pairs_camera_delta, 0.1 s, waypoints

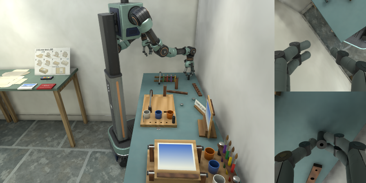R 481 -152 1716, 6 88 48, 93 -22 29, 13, tips 0 -15 146, 12 15 147, -12 15 147. L 115 -388 1891, 29 87 41, -70 48 -53, 37, tips 0 28 145, 12 -26 147, -12 -26 147. Base. Camera 767, -6 -88 -48

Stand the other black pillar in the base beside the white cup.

R: position x=+1 y=+0 z=+0 rotation rx=+0.1 ry=+0.9 rz=-0.1 grip=-13 thumb thumb_x=+0 thumb_y=+4 thumb_z=+0 index index_x=+0 index_y=-5 index_z=+0 middle middle_x=+0 middle_y=-3 middle_z=+0 | L: position x=+1 y=+0 z=+0 rotation rx=+0.1 ry=+0.3 rz=-0.2 grip=-1 thumb thumb_x=+0 thumb_y=+0 thumb_z=+1 index index_x=+0 index_y=+1 index_z=+0 middle middle_x=+0 middle_y=+1 middle_z=+0 | base forward=+0 left=+0 turn_left=+0.1
